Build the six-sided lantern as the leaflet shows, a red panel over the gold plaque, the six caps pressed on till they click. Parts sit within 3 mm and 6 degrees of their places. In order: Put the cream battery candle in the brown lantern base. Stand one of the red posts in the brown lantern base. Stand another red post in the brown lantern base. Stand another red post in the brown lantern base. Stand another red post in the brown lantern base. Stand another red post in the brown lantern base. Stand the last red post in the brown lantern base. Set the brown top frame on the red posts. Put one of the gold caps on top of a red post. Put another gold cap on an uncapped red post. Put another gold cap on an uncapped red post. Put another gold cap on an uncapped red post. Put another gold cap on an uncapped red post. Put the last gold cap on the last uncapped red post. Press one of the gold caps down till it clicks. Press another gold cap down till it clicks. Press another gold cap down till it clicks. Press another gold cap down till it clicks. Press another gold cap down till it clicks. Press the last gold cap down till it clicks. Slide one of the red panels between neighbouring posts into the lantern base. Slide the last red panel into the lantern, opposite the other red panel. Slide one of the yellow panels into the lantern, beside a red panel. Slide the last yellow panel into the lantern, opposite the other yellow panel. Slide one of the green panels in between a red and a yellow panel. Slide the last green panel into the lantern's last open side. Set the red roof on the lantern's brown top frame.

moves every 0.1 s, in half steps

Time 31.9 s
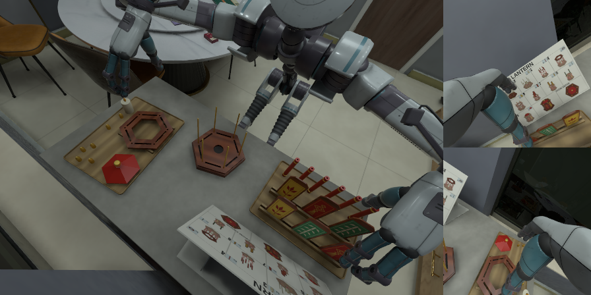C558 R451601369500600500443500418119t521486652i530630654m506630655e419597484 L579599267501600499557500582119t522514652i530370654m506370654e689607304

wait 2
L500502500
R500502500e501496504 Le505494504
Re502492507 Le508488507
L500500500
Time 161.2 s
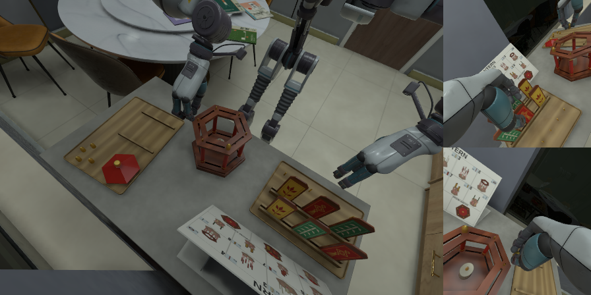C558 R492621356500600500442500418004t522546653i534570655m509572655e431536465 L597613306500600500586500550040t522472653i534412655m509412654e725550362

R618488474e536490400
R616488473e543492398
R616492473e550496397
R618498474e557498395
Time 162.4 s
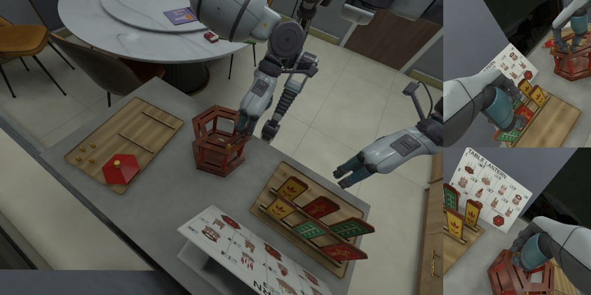C558 R535623347500600501443500418004t522546653i534570655m509572655e453538424 L597613306500600500587500550040t522472653i534412655m509412654e725551362

hold
hold
hold
hold
R501502503497500501500
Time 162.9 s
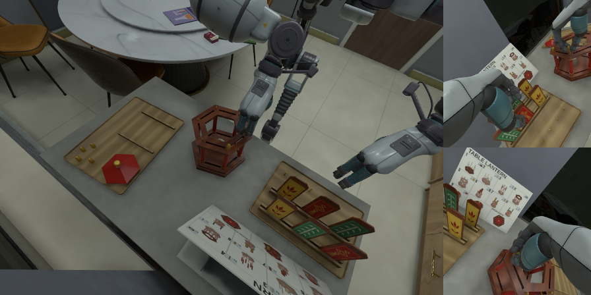C558 R535623347500600501443500418004t522546653i534570655m509572655e453538424 L597613306500600500587500550040t522472653i534412655m509412654e725551362

R503504503496500501500
R504508506
R502508505496500499500
R501512504
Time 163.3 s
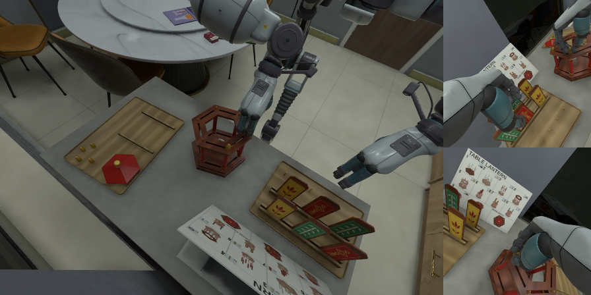C558 R536625348500600498443498418004t522546653i534570655m509572655e452539424 L597613306500600500587500550040t522472653i534412655m509412654e725551362

R499516502
R500518500
R501518498
hold
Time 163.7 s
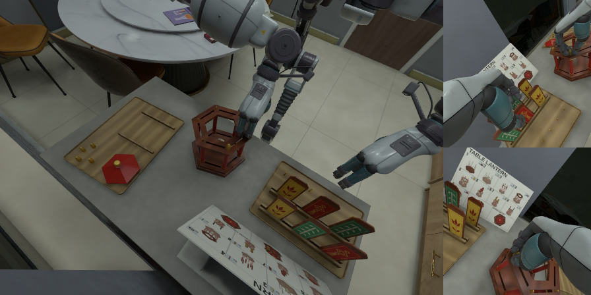C558 R536628348500600498443498418004t522546653i534570655m509572655e452542424 L597613306500600500586500550040t522472653i534412655m509412654e725551362

R500504500t499507498
hold
hold
hold
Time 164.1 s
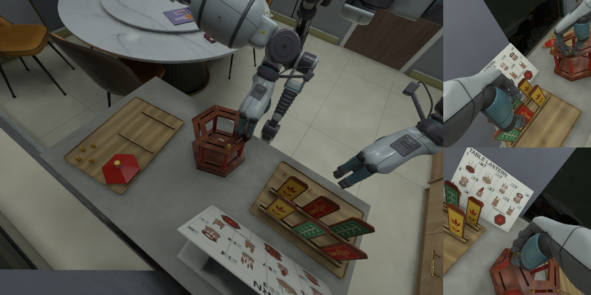C558 R536628348500600498443498418004t522546653i534570655m509572655e452542424 L597613306500600500586500550040t522472653i534412655m509412654e725551362

Rt500503499i500498499m500498499
R500498500t501500500i500500501m500499500
Rt500499500i500501500m500501500
Ri500501500
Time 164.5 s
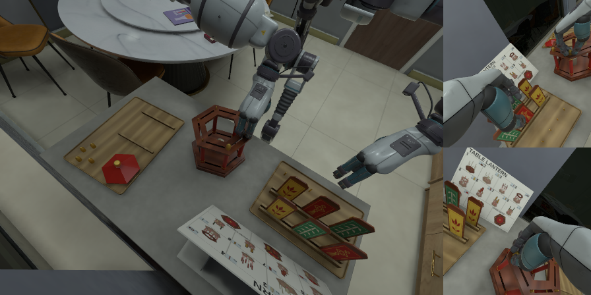C558 R536628348500600498443498418007t522545654i534570655m509573655e452542424 L597613306500600500587500550040t522472653i534412655m509412654e725551362

Rt500499500i500501500m500501500
Rt500499500i500502500m500502500
R500490500t500495500i500506500m500505500
R500480500t499492500i500512500m500510499e502480501
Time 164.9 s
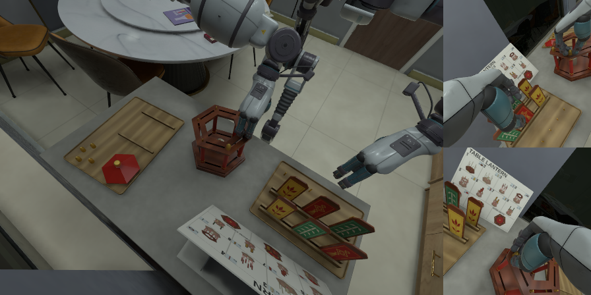C558 R536627348500600497443498418013t522542654i534574655m509576655e452542424 L597613306500600500587500550040t522472653i534412655m509412654e725551362

R494466500t499490499i500510499m500509499
R484460498i500506500m500505500
R461466497t500496500
R434480495m500499500
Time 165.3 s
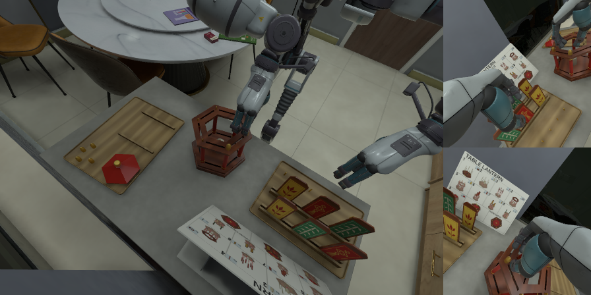C558 R531620347500600497443498418029t521534653i534582655m509583655e450537427 L597613306500600500586500550040t522472653i534412655m509412654e725551363

R407494494e460490564
R388500492e453492577
R382504492e454498581
R384510492e457508578
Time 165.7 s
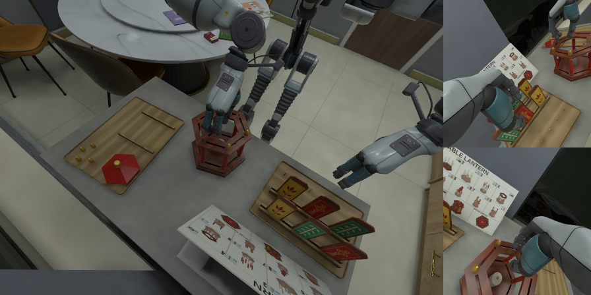C558 R509620346500600498443498418029t521533654i534582655m509582654e441536442 L597613306500600500587500550040t522472653i534412655m509412654e725551362

R384512491500500500500e464508572
R384516492e470508566
R384518492e473510563
R384518491500502500500e478512556
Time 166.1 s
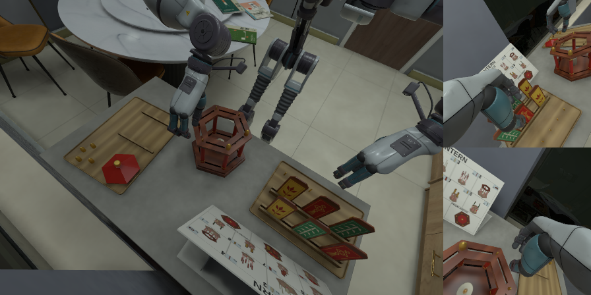C558 R489623344500600498443499418029t521533654i534582655m509582654e434537455 L597613306500600500586500550040t522472653i534412655m509412654e725551363

R386522491e479514552
R386524491e484514545
R386528493500500500500e485514541
R384524491e489512536
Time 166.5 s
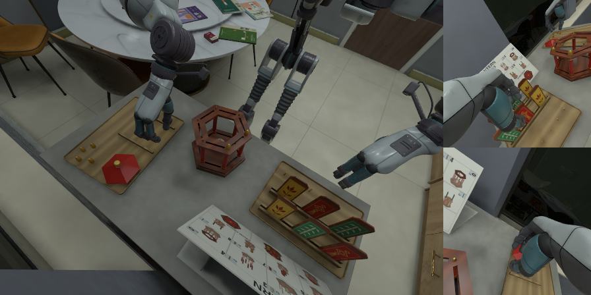C558 R463628341500600499442499418029t521533654i534582655m509582654e431540464 L597613306500600500586500550040t522472653i534412655m509412654e725551363

R386530491500500500500e490516528
R386530491e493518521
R390536493e494520517
R389532490e497518514
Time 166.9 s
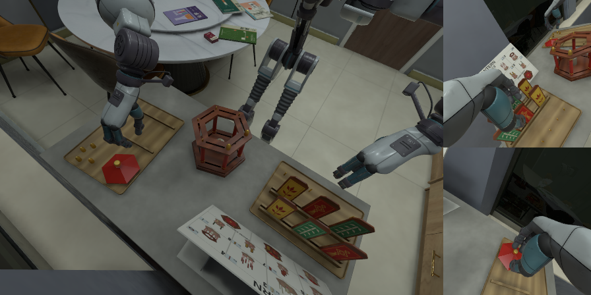C558 R440635339500600499443500418029t521533654i534582655m509582654e429543469 L597613306500600500586500550040t522472653i534412655m509412654e725551363

R390538493499500502500e499520504
R392546493e499528496 L500502500
R395550492e501530492
R395552492e503530486
